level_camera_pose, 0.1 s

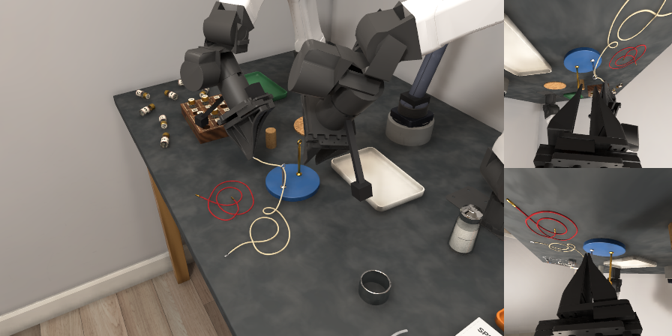R -34 498 708, 42 74 -52, 53 27 81, 2. L 80 438 597, -31 78 54, -95 -23 -20, 20. Camera 556, -3 60 80, 100 6 0
R491625427542574448553527581002 L520609399469578554405477480020

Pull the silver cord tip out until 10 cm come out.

R489626428541580456555517582000 L522607398469582549406482471020
